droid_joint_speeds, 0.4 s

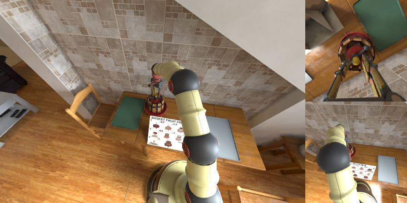R joints -18 39 13 71 0 58 54, 712 227 1006, -1 0 -100, 58 81 -1, 44. Torso joints 265. Base. Camera 55 202 1749, 61 5 -79, 9 -100 0

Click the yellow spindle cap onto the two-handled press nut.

[-0.01, -0.13, -0.04, 0.04, 0.00, 0.13, 0.01, 0.67, 0.000, 0.000, 0.000, 0.000]
